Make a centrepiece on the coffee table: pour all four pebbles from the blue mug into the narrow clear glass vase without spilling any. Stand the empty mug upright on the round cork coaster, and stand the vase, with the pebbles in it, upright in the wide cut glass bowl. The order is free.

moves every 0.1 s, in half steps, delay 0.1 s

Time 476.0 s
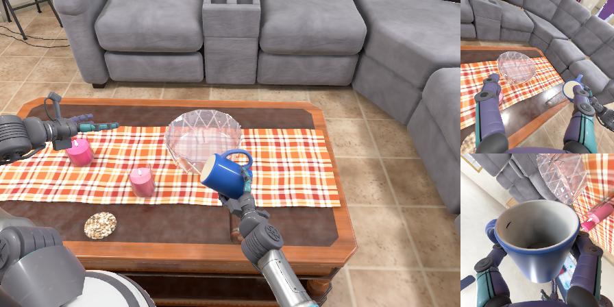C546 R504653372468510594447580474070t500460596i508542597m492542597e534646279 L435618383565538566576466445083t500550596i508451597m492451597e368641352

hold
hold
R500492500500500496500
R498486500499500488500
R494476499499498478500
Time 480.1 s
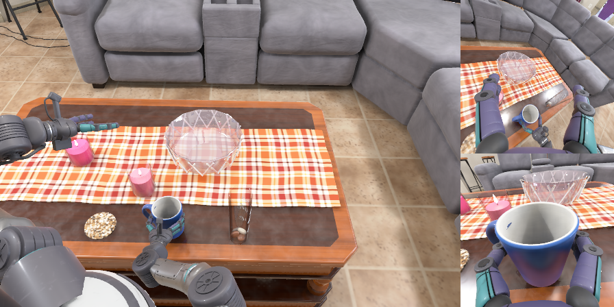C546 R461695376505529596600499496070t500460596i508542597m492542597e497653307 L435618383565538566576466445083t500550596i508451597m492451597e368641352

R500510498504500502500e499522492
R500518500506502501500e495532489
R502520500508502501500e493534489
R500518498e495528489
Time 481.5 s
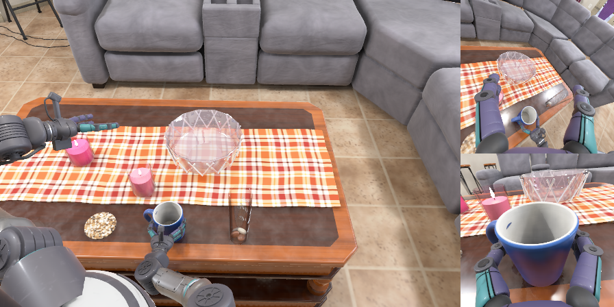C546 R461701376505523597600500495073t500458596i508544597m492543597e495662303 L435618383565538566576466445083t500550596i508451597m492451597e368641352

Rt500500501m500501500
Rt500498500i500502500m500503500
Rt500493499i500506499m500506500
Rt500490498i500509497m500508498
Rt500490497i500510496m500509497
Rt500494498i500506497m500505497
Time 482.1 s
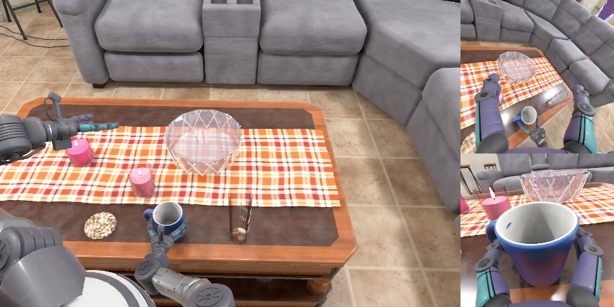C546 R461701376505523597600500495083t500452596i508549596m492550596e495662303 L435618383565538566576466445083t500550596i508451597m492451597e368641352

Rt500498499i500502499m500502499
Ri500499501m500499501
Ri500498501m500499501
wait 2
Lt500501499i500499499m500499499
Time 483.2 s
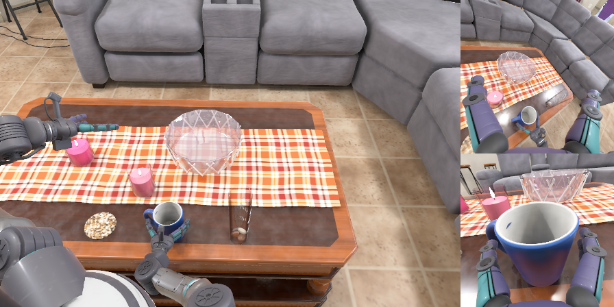C546 R461701376505523597600500495083t500446594i508553594m492553595e495662303 L435618383565538566576466445083t500567585i508434586m492434586e368641352

hold
hold
hold
R499486494e512500497 L509500507500496502500t500497503i500504503m500504503
R500468486e525498493 L522502520498492502500t500496504
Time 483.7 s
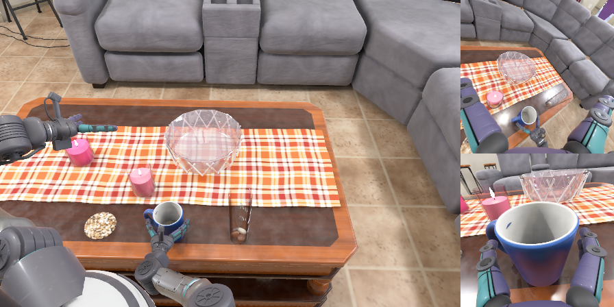C546 R461701376505523597600500495083t500446594i508553594m492553595e495662303 L435618383565538566576466445083t500573579i508429582m492429582e368641352

R511444473498500500500e549480492 L544504535497486506500t500496504i500505504m500505504
R524428463496498500500 L562506547495478509500t500496504
R551434454492498499500 L578518549495474511500
R577448449490496499500e593438471 L584532545495472511500
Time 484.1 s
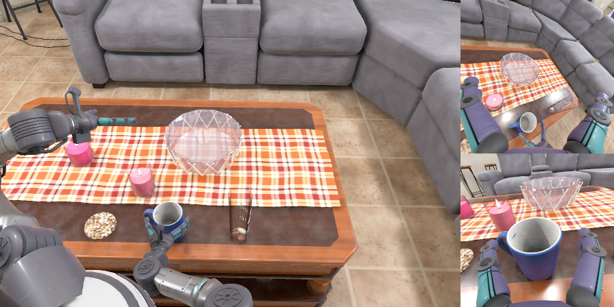C546 R463690370504525597600500495083t500446594i508553594m492553595e505658302 L444619390556542571583468454083t500569583i508434586m492434586e374633360

R593464449488496499500 L581552525493470511500
R597474451486496500500 L573570506493470511500
R599476450486496500500 L561582487495470511500
R599476450488494501500 L551588472493470511500
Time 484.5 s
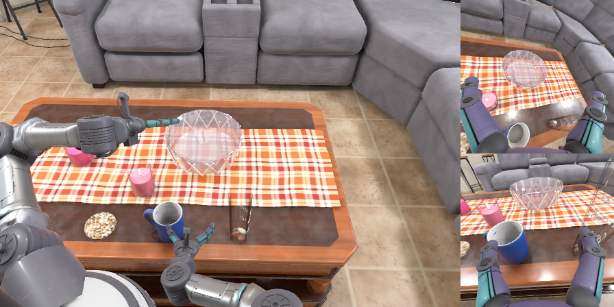C546 R481682359502533594600499498083t500446594i508553594m492553595e524646293 L461630396536549579593473474083t500567585i508434586m492434586e393625372

R601476450488494501500 L538588459493470511500t500501499i500503503m500503503
R601478452486496500500 L527588451493472511500t500492505i500511507m500511507
R599478452486496500500 L513586442493472511500t500502498i500501500m500501500e593498505
R599478450486496500500 L503586439493472511500t500500499i500498498m500498498e594490495
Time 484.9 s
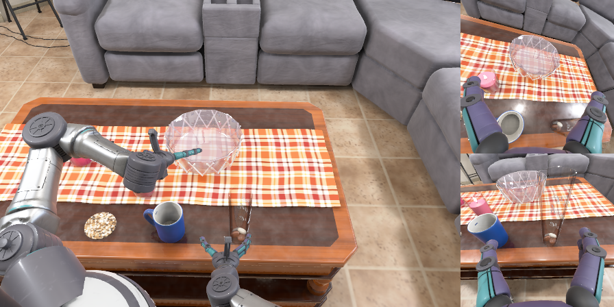C546 R503677349499542591600499502083t500446594i508553594m492553595e538633274 L469649388515555582598481495083t500566586i508437588m492437588e413625378

R601476450486496500500 L495582436493472511500t500502498e591492489
R599476452486496500500 L488582435491470511500e594500481
R595478455488496499500 L493584438493470511500e596508475
R588480458490496499500 L500586444493470513500e597518467
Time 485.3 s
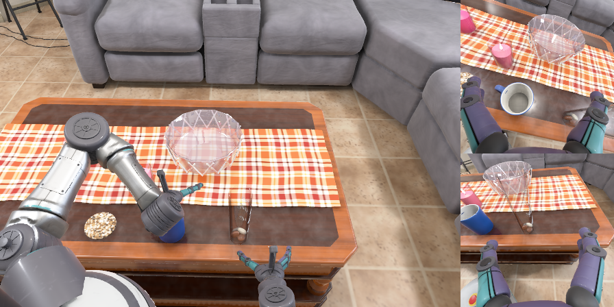C546 R524672338496551586600500505083t500446594i508553594m492553595e541622256 L468668375493560580598489517083t500566585i508435587m492435587e432623376

R565486468492496501500 L502586451493470511500e588522462
R540490481 L503578459493472509500e572524461
R519496492 L501558476495482507500e545520473
L497536492496492502500e524510483
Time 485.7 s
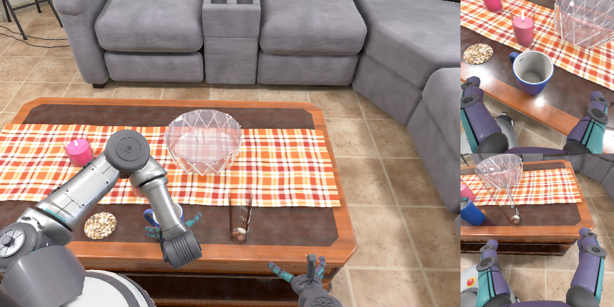C546 R538669331494556583600500507083t500446594i508553594m492553595e539616249 L468685364471561574593498538083t500565585i508435587m492435587e451628368

L496516500e509502493
L500504502500500500500e498502502
Le500500500
hold
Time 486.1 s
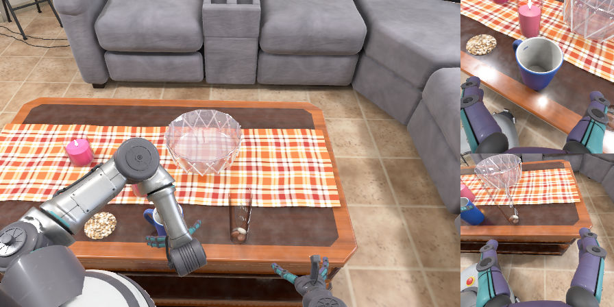C546 R539669331494556583600500507083t500446594i508553594m492553595e539615248 L468690363468562572591500541083t500565585i508435587m492435587e454629366

hold
L497508510t500498502i500502501m500502501e502498498
L494518521t500494505i500505504m500505504e502494498
L488530538t500491507i500509506m500509506
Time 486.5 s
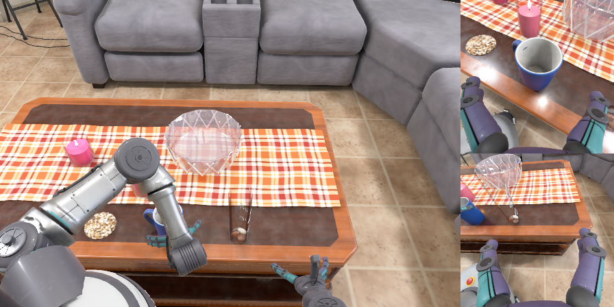C546 R539669331494556583600500507083t500446594i508553594m492553595e539615249 L467691364468561572591500541083t500565586i508435587m492435587e454629366

L481540548i500508506m500508506
L479540547t500490505i500508504m500508504
L484532536500500498500t500498501i500501500m500501500
L489520523t500498501i500502501m500502501
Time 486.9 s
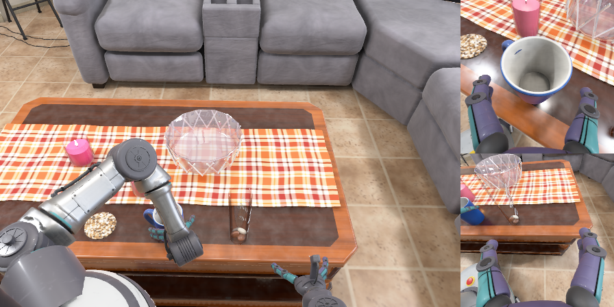C546 R539669331494556583600500507083t500446594i508553594m492553595e539615249 L464699373468561572591500541083t500556592i508444593m492444593e451631368

L493510513t500491504i500507503m500507503
L496504504t500473507i500521507m500521507
Lt500501500i500499500m500499500
L500500500t500506498i500497500m500497500
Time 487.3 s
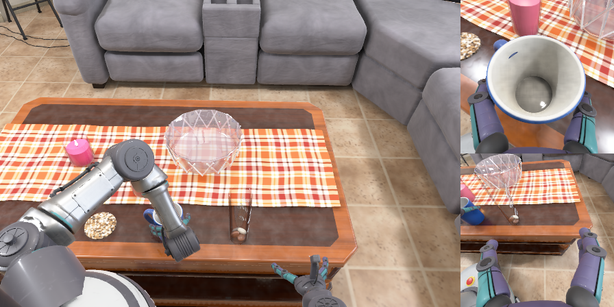C546 R539669331494556583600500507083t500446594i508553594m492553595e539615249 L463702376468562572591500541082t500545597i508452596m492452596e450632369

Lt500514495i500491497m500491497
Lt500507497i500496498
Lt500499501i500502501m500502501
Lt500493502i500506502m500506502
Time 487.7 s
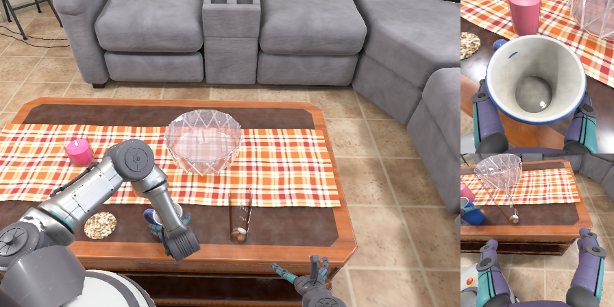C546 R539669331494556583600500507083t500446594i508553594m492553595e539615249 L463702376468562572591500541083t500553594i508447595m492447595e450632369

Lt500491502i500505502
Lt500494501i500504501
Lt500496500i500505500m500505500
Lt500497500i500505500m500505500
Li500505500m500505500
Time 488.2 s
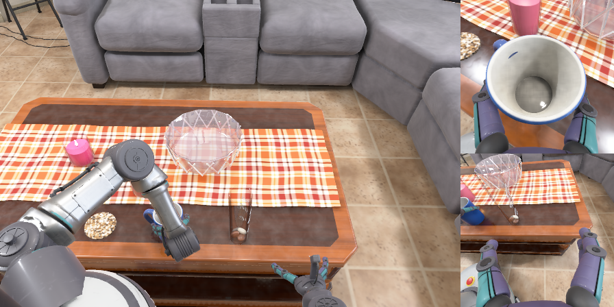C546 R539669331494556583600500507083t500446594i508553594m492553595e539615249 L463702376468562572591500541078t500544596i508455597m492455597e450632369

Lt500497499i500499500m500499500
Li500499500
Lt500499500i500501500m500501500
Lt500484502i500516502m500516502
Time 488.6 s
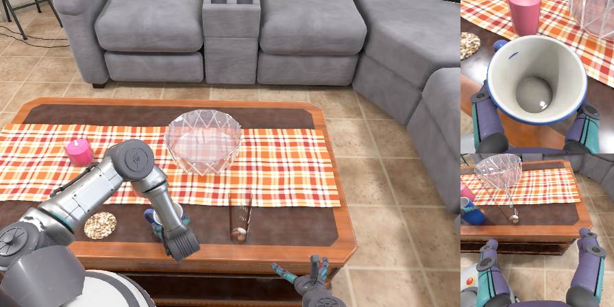C546 R539669331494556583600500507083t500446594i508553594m492553595e539615249 L463702377468562572591500541076t500542596i508455596m492455597e450632369

Lt500466498i500530500m500530500
Lt500454489i500540496m500539496
Lt500455489
Lt500455487i500539495m500539495
Lt500455487
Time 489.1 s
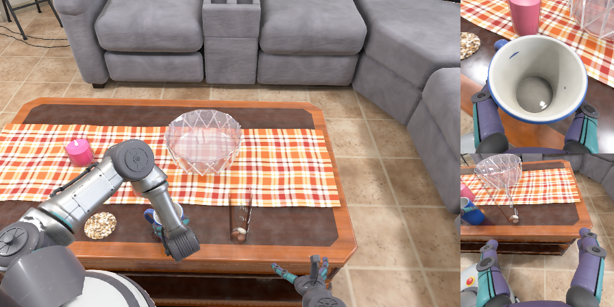C546 R539669331494556583600500507083t500446594i508553594m492553595e539615249 L463702376468562572591499541070t500540597i508458597m492459597e450632369

hold
L500498500
L498492500
L496486500
R500498498 L480474502500494500500
L460464503500486500500
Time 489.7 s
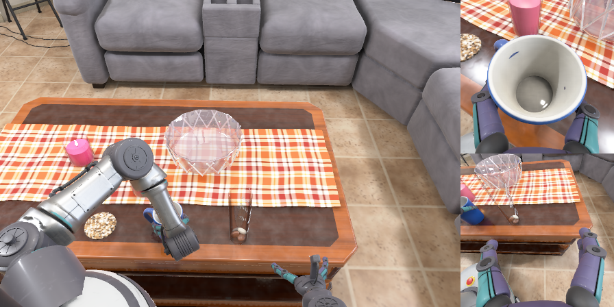C546 R539669331494556583600500507083t500446594i508553594m492553595e539615249 L462700377468562572591500541070t500539597i508458597m492458597e449631370

L432466506500476502500
L408476509500470502500
L398484510500466500500
L396486510500464500500
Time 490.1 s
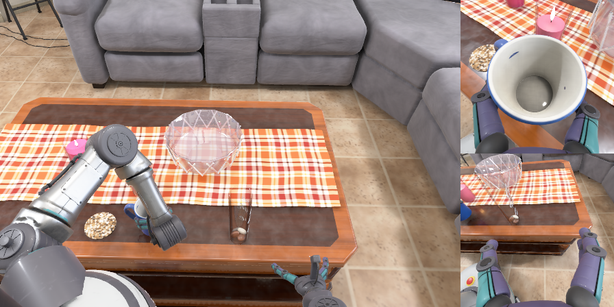C546 R539669331494556583600500507083t500446594i508553594m492553595e539615248 L449694378457562566584500555070t500539597i508458597m492459597e439626374

L394488510502462502500
L396492510502464502500
L402496509500470502500
L412500508500476500500
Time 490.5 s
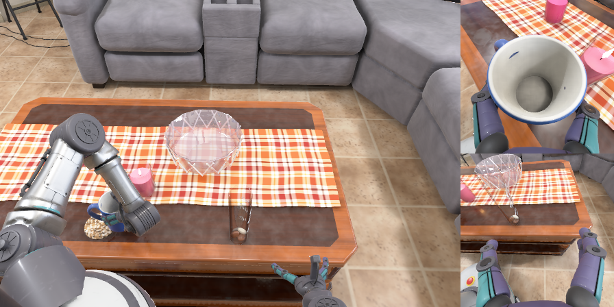C546 R539669331494556583600500507083t500446594i508553594m492553595e539615248 L426692380441561552566500575070t500539597i508458597m492459597e421624378

L440508505500486500500
L468514502
L488510499
hold
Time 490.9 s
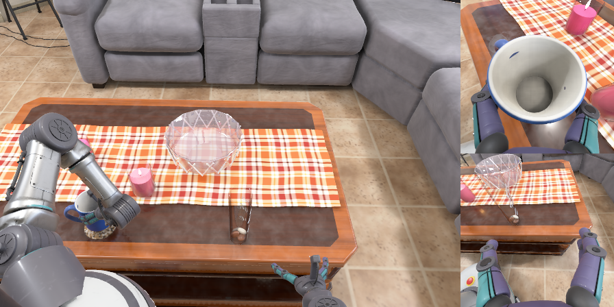C546 R539669331494556583600500507083t500446594i508553594m492553595e539615248 L412694381435562545557500582070t500539597i508458597m492459597e409624377

L500498500
hold
hold
L502502500500498500500
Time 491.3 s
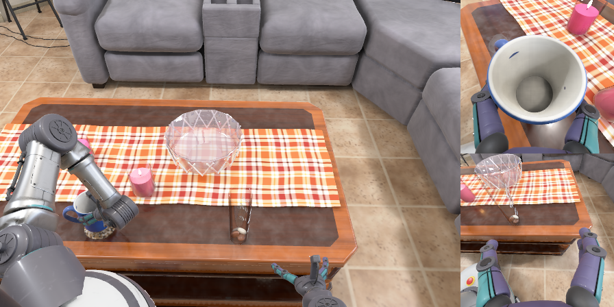C546 R539669331494556583600500507083t500446594i508553594m492553595e539615248 L412695381435562545557500582070t500539597i508458597m492459597e408625377

L502510500
R500500500 L500516500500498498500
L500518500
L500518498
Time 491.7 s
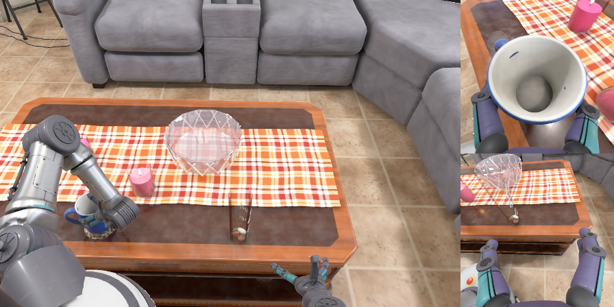C546 R539669331494556583600500507083t500446594i508553594m492553595e539615248 L412697381435562544556500583070t500539597i508458597m492459597e410626377

L500514500
L500508500502500498500
L502504500
L502502498500500500500
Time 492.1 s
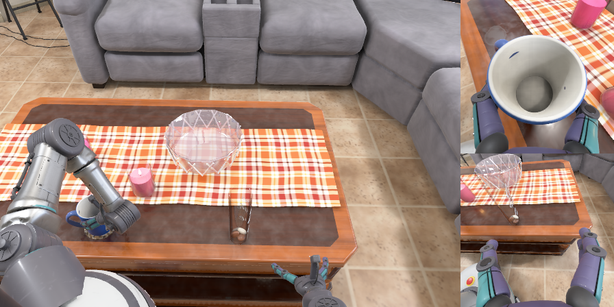C546 R539669331494556583600500507083t500446594i508553594m492553595e539615248 L412700381436563545556498583070t500539597i508458597m492459597e411628378

hold
hold
L498500500t500465495i500531499m500531499
Lt500488501i500511502m500510502
L500500500t500501500i500499500m500499500
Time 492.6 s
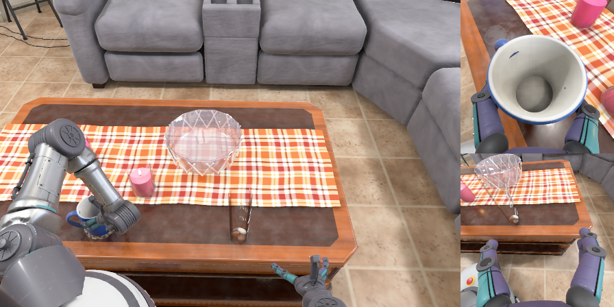C546 R539669331494556583600500507083t500446594i508553594m492553595e539615248 L412700381436562544556499583071t500540596i508458597m492458597e411628378

hold
Li500499500
Lt500499500m500499500
Lt500502500i500497500m500498500
Lt500508500i500494500m500493500
Lt500512498i500491498m500491498
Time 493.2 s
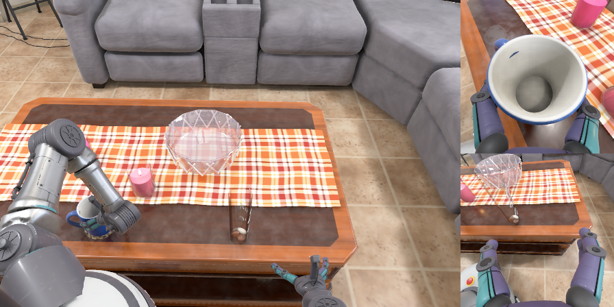C546 R539669331494556583600500507083t500446594i508553594m492553595e539615248 L412701381436562544556499583077t500543596i508454597m492455597e411628378

Li500492497m500491497
Li500496498m500496498
Lt500501499i500499499m500499499
Li500501500m500501500
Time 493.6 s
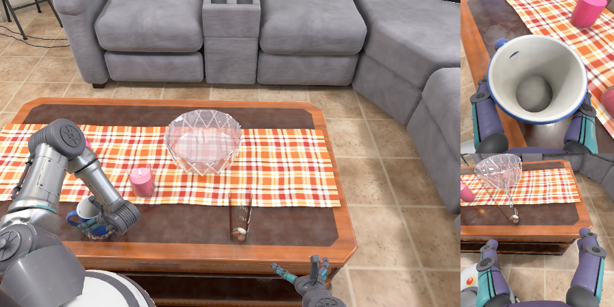C546 R539669331494556583600500507083t500446594i508553594m492553595e539615248 L412701381436562545556499583083t500554594i508446594m492446594e411628378

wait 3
L504486498i500499500
L507470495
L520450496500502500500e487472495
L536436498500506500500e497464494
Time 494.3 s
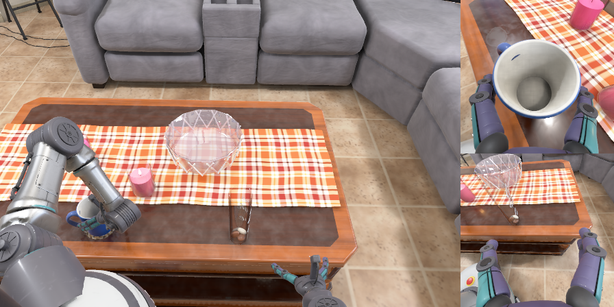C546 R539669331494556583600500507083t500446594i508553594m492553595e539615248 L413698381436562545556499583083t500554594i508446594m492447595e411627378

L561442501502518502500e530468497
L579458503504530502500
L588472494504534502500
L590478481504536502500e591478489
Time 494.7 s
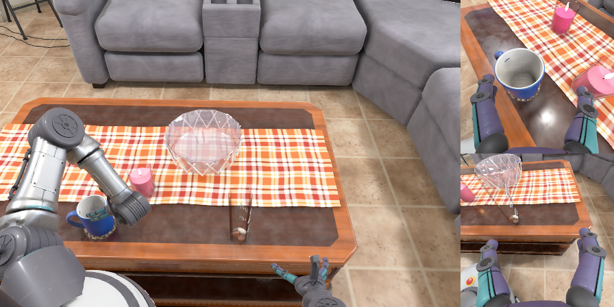C546 R539669331494556583600500507083t500446594i508553594m492553595e539615248 L425686381442561553566498575083t500554594i508446594m492447595e416620377

L590480476504536502500e598474479
L585480470504536502500
L579480469504536502500
L575478467504538502500e565478466
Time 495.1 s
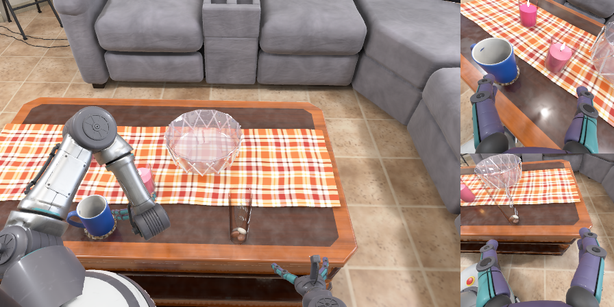C546 R539669331494556583600500507083t500446594i508553594m492553595e539615248 L444682376457559569584497555083t500554594i508446594m492447595e435615373

L571474468504538502500e561468457
L567474468504536502500e551472458
L561474471504536502500
L559476473504536502500
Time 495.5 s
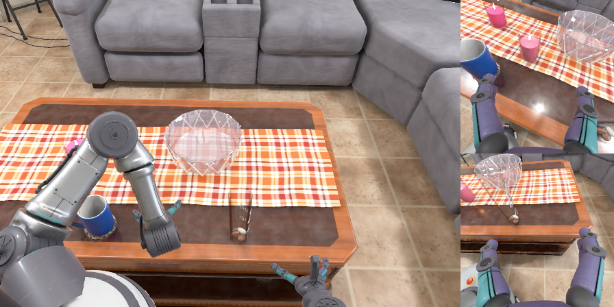C546 R539669331494556583600500507083t500446594i508553594m492553595e539615248 L460676370477556580595497530083t500554594i508446594m492447595e448610365

L562476475504536502500
L566478476502536502500
L572480478502536500500
L576482479504536500500
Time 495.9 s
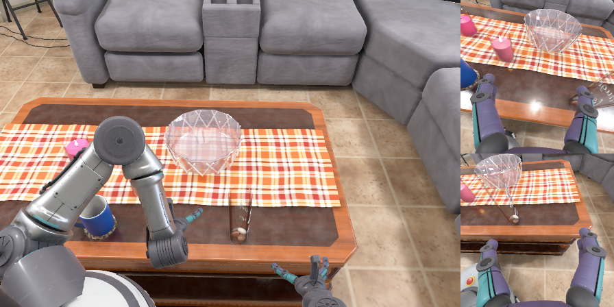C546 R539669331494556583600500507083t500446594i508553594m492553595e539615248 L474671364498554584600498503083t500554594i508446594m492447595e454607358

L578484481504538502500
L578484481504538502500
L575486485504534502500
L567492490504530502500
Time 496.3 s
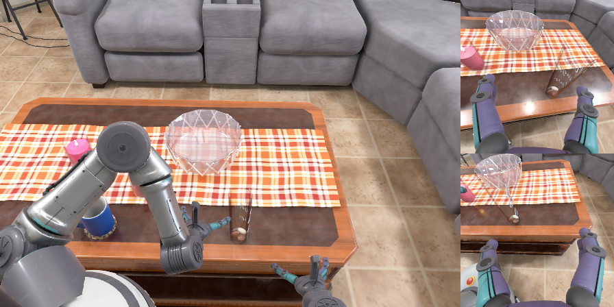C546 R539669331494556583600500507083t500446594i508553594m492553595e539615248 L490668360521551583597499476083t500554594i508446594m492447594e457605353

L550498500502520500500
L529504509500510500500
L513504509500504500500
hold
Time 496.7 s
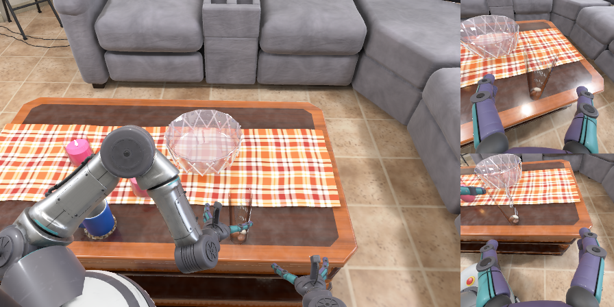C546 R539669331494556583600500507083t500446594i508553594m492553595e539615248 L502667359533550580592500462083t500554594i508446594m492447594e459606351

hold
hold
L507506509t500495502i500506502m500503501
L515514522t500492502i500509502m500506502
L521524540t500489502i500512502m500509502
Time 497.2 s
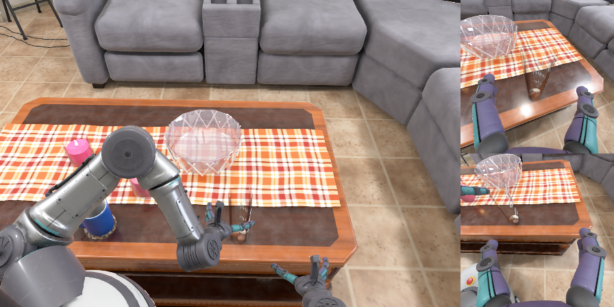C546 R539669331494556583600500507083t500446594i508553594m492553595e539615248 L503668360534550580592500461083t500553594i508447595m492447595e460606352

L524532552t500491501i500507501m500508502
L522532550t500497500i500506500m500507501
L517526542t500498500i500503500m500505500
L511516527
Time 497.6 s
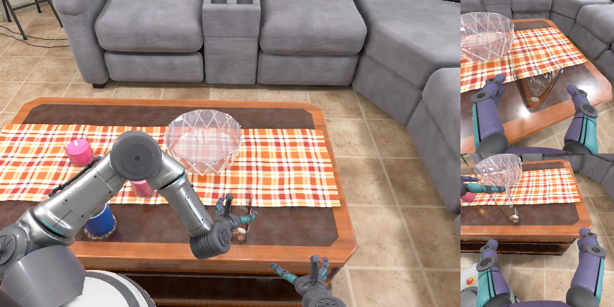C546 R539669331494556583600500507083t500446594i508553594m492553595e539615248 L508674370533550580592500461073t500542596i508458597m492457597e460612355

L506508515
L503504506t500498501i500504501m500503501
Lt500489501i500510501m500510501
L500500500t500499500i500501500m500501500
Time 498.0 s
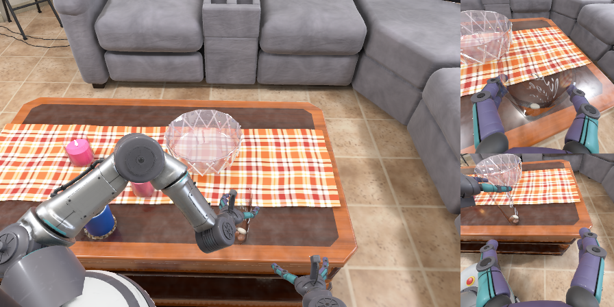C546 R539669331494556583600500507083t500446594i508553594m492553595e539615248 L509677374533550580592500461069t500541596i508461597m492460597e461614356

Li500497499m500498499
Lt500505499
hold
Lt500499499i500502500m500502500
